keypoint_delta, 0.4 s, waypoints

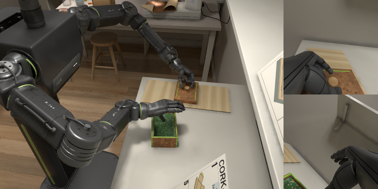R 101 677 658, 69 71 12, 70 -70 13, 81, tips 12 -10 103, 18 89 104, 3 90 106, -11 90 102, -23 85 87. L 204 749 913, -2 62 -79, -100 0 3, 20, tips 13 -16 104, 13 -62 105, 5 -37 62, -8 -34 55, -18 -33 50. Base. Camera 1602, -2 66 75, 100 3 0

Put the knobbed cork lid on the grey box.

R500500500t500500500i500499500m500500500r500500500l499502499 L499510500495499500504499500t500500500i500500500m500500501l500500500 B500500500
